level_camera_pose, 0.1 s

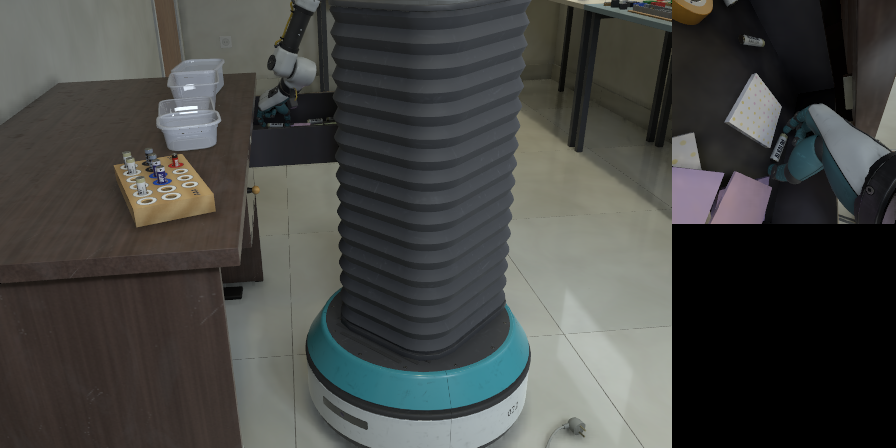R -207 546 1909, 5 86 50, -100 0 9, 38, tips 14 10 125, 14 83 126, 6 44 74, -10 40 66, -21 39 60. Base. Camera 1141, -1 42 91, 100 3 0
R448636727505586550400500509038t500500500i500500500m500500500r500500500l500500500 B500500500

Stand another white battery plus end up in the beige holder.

R448637727505587550400500509020t501507500i501496500
